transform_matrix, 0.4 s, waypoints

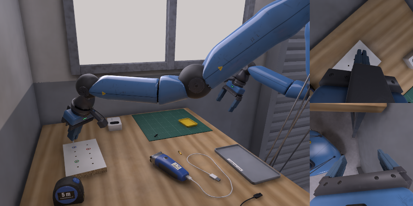R 379 -248 40, 38 11 -92, 81 -52 27, 94. L 710 477 64, 47 2 -88, 4 -100 0, 3. Base. Camera 87 896 432, 52 -79 -33, -83 -55 1
right matrix: 0.443 0.812 0.379 0.379 0.849 -0.516 0.114 -0.248 0.288 0.272 -0.918 0.040; gripper: 0.094
left matrix: 0.883 0.037 0.468 0.710 0.032 -0.999 0.019 0.477 0.469 -0.002 -0.883 0.064; gripper: 0.003
base: 0.000 0.000 0.000

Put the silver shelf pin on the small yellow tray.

right matrix: 0.443 0.812 0.380 0.379 0.849 -0.516 0.114 -0.248 0.289 0.272 -0.918 0.040
left matrix: 0.888 -0.001 0.460 0.642 -0.001 -1.000 -0.001 0.346 0.460 0.001 -0.888 0.086; gripper: 0.000
base: 0.000 0.000 -0.001
